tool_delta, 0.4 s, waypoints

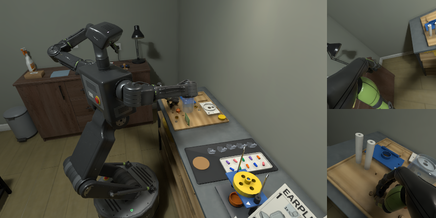R 41 782 1262, -16 94 30, 88 0 47, 14, tips 15 31 124, 23 60 126, 6 61 125, -10 40 62, -21 40 56. L -428 431 1478, 0 100 0, -73 0 -68, 96, tips 15 12 123, 21 -106 124, 4 -106 125, -13 -107 122, -28 -104 102. Base. Camera 815, -1 55 84, 100 3 0

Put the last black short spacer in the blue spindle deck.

R502500495500500500486t500509498i500495499m500495498r500500497l500500497 L500500500 B500500500
